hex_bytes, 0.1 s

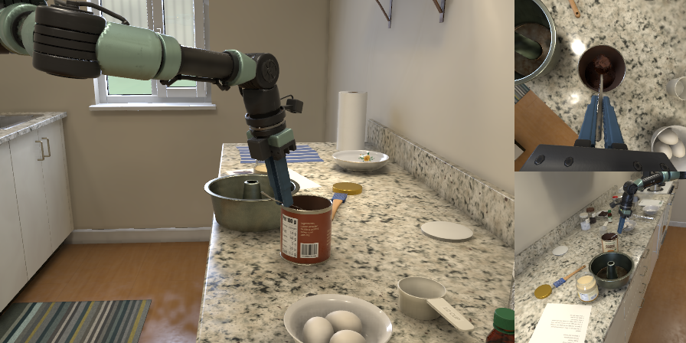R 48 275 843, 21 96 17, 68 -2 -74, 9. Camera 1319, 0 26 97, 100 0 0

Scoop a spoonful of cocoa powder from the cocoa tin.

7B57FC7F17F98EE802FFF
